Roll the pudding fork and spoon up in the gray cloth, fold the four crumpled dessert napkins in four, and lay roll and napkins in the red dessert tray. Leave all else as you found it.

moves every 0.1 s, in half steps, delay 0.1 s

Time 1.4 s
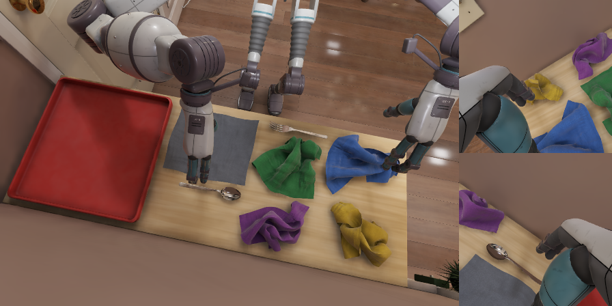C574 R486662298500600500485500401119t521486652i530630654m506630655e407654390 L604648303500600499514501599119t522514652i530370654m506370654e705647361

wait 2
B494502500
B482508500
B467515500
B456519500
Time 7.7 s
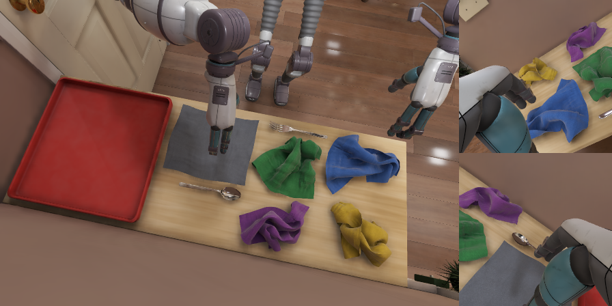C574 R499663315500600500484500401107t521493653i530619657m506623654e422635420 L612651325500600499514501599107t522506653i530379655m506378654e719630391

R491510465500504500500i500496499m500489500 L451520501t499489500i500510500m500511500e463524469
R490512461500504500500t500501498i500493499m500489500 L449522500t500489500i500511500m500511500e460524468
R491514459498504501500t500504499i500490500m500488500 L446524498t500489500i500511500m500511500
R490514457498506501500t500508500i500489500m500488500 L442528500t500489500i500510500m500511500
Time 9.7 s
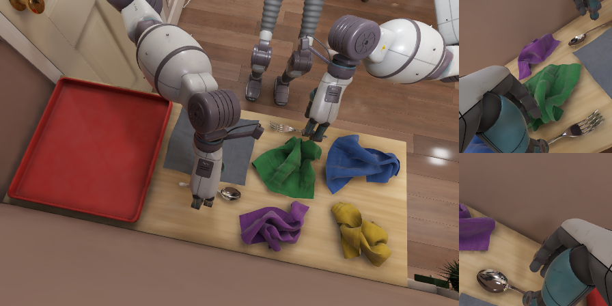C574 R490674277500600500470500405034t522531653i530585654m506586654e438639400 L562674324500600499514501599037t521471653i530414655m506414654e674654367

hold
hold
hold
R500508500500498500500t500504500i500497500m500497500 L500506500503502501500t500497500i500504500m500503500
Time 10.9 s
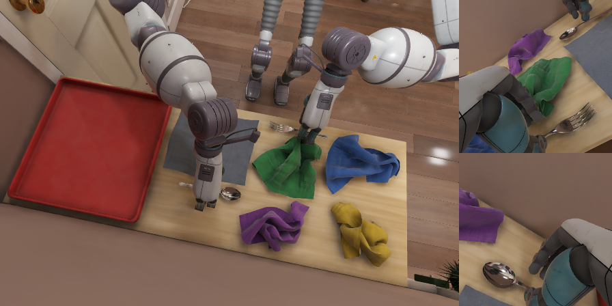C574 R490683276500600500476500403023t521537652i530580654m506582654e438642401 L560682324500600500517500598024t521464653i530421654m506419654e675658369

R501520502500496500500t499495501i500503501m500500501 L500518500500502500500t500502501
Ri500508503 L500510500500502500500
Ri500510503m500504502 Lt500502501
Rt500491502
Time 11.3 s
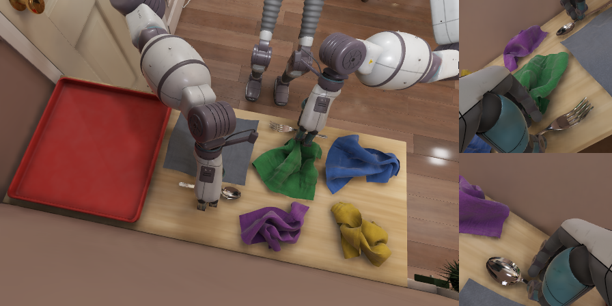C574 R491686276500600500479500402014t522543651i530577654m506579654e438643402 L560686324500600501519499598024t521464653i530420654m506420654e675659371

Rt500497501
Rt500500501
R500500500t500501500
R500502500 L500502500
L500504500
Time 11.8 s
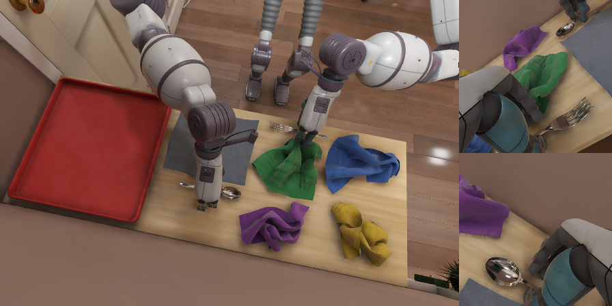C574 R491686276500600500479500402024t521535654i530580654m506580654e438643402 L560686324500600501519499598024t521464653i530420654m506420654e675659371

R500504500
L500502500
R500504500 L500502500
L500504500
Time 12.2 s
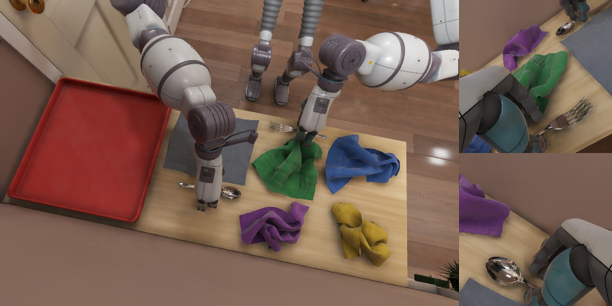C574 R491687276500600500479500402023t521536653i530580654m506580654e438644402 L560687324500600501519499598024t521464653i530420654m506420654e675659371

L500504500
R500502500
R500504500 L500502500
L500504500
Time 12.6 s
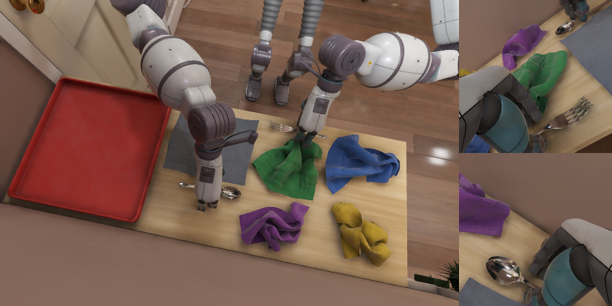C574 R491687276500600500479500402023t521536653i530580654m506580654e438644403 L560688324500600501519499598024t521464653i530420654m506420654e676660371

R500502500
R500502500 L500502500
R500504500 L500502500
hold
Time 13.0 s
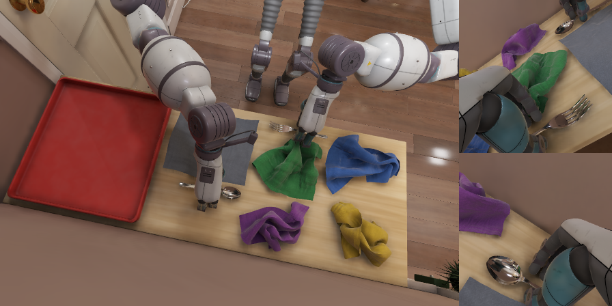C574 R491688276500600500479500402023t521536653i530580654m506580654e438644403 L560688324500600501519499598024t521464653i530420654m506420654e676660371

R500504500 L500504500
hold
hold
hold
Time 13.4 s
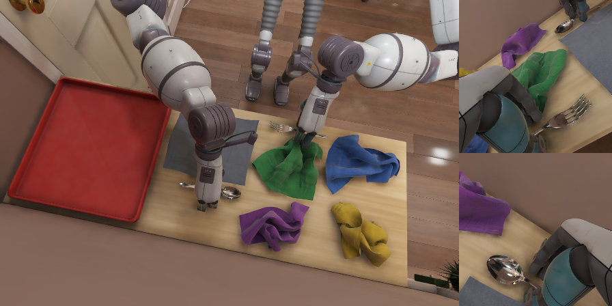C574 R491688276500600500479500402023t521536653i530580654m506580654e438644403 L560689324500600501519499598024t521464653i530420654m506420654e676660372

R499500498 L499500498
Rt500501500i500499500m500499500 Lt500497500i500501500m500501500
Rt500505500i500495500m500495500 L499500498t500494500i500504500m500504500
hold
Rt500505500i500495500m500495500 Lt500495500i500504500m500504500
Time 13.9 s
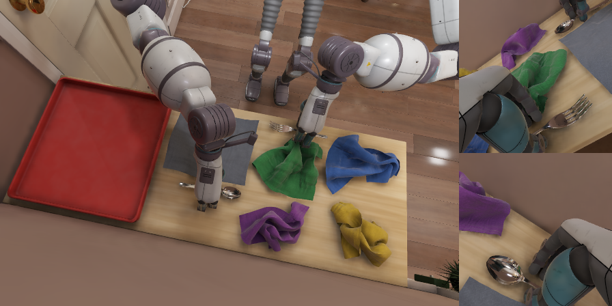C574 R491688276500600500479500402021t521537653i530579655m506579654e439644402 L560689324500600501519499598021t521462653i530421654m506421654e676660372

Rt500504500i500495500m500495500 Lt500495500i500504500m500504500
Rt500504500i500495500m500495500 Lt500495500i500504500m500504500
Rt500504500i500495500m500495500 Lt500495500i500504500m500504500
Rt500505500i500495500m500495500 Lt500495500i500504500m500504500
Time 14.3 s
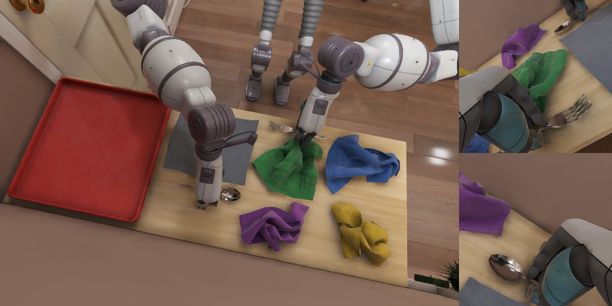C574 R491688276500600500479500402009t521542653i530572655m506572655e439644402 L560689324500600501519499598009t521456654i530426654m506426654e676660372

Rt500505500i500495500m500495500 Lt500495500i500504500m500504500
Rt500501500m500499500 Lt500500499i500504500m500499500
Rt500506498i500497499m500499499 Lt500496498i500502499m500501499
Rt501512496i500493497m500497498 Lt501491497i500504498m500503499
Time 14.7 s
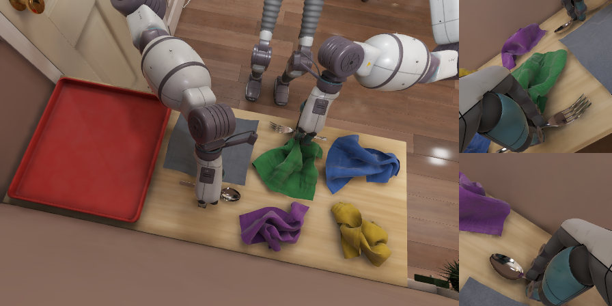C574 R491688276500600500479500402003t521545654i530568655m506568655e439644402 L560689324500600501519499598003t521453654i530430655m506429655e676660372

R500500500t502517494i499491496m500495497 Li500505498
Ri499491496 Li500504499
Rt501512496i499492497m500496499 Lt500493498
hold
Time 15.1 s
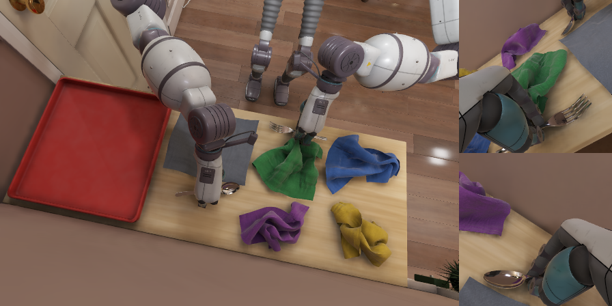C574 R491688276500600500479500402000t521552651i529565654m506565653e439644403 L560689324500600501519499598001t522452653i530430654m506429655e676660372

hold
Ri500491496m500498499
Ri500490496
Rt502511496
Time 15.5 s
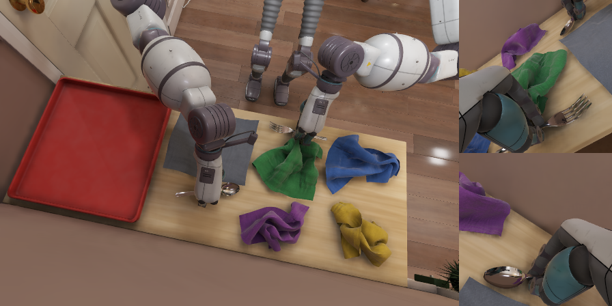C574 R491688276500600500479500402000t521553651i529565654m506564653e439644403 L560689324500600501519499598001t521452653i530430654m506430655e676660372

hold
hold
Rt502509497i500492497
Rt501503499i500497499m500502501
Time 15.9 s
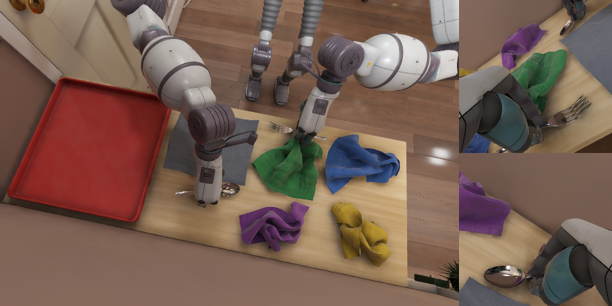C574 R491688276500600500479500402000t521553651i530565654m506563653e439644403 L560689324500600501519499598001t521452653i530430654m506430655e676660372

Rt501495501i500504500m500506501
Rt500492502i500506501m500508502
hold
Rt500496501
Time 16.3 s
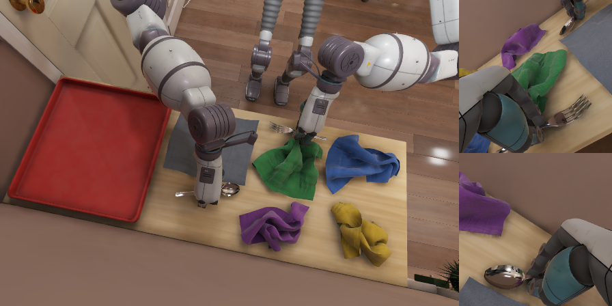C574 R491688276500600500479500402000t521549652i530568654m506568654e439644403 L560689324500600501519499598001t521452653i530430654m506430655e676660372

Rt500497500i500502500m500502500
hold
hold
hold
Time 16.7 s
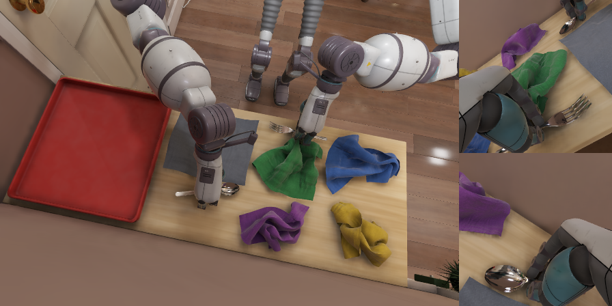C574 R491688276500600500479500402008t521544653i530572655m506572655e439644403 L560689324500600501519499598001t521452653i530430654m506430655e676660372

Rt501499500i500502500m500501500
R502498499
Rt501498500i500503500m500502500
R502496499t500498500
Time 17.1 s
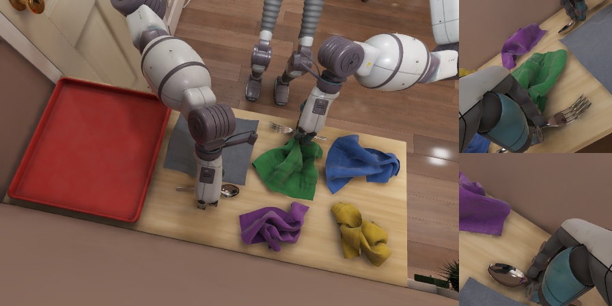C574 R491688276500600500479500402010t521543653i530573655m506573655e439644402 L560689324500600501519499598001t521452653i530430654m506429655e676660372

Rt500497500i500502500m500503500
R501496497
hold
hold
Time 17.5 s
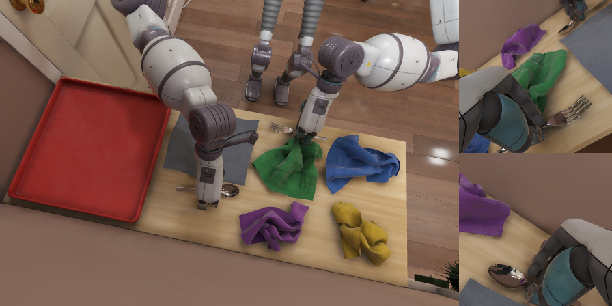C574 R491687276500600500479500402015t521540653i530576655m506576655e439644402 L560689324500600501519499598001t521452653i530430654m506429655e676660372

hold
hold
R499502503500496500500
R495502504500494500500
R493502505500492500500
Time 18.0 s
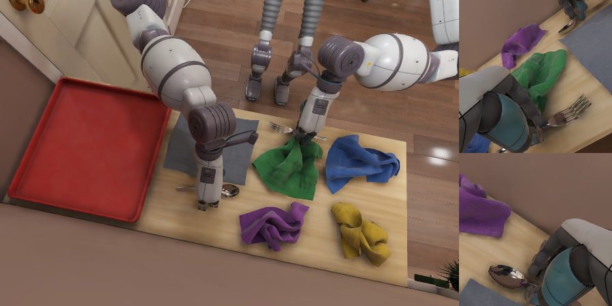C574 R491687276500600500481500402016t521539653i530576655m506577655e439644402 L560689324500600501519499598001t521452653i530430654m506430655e676660372

R494502502500494500500
R498502501500496500500
hold
hold
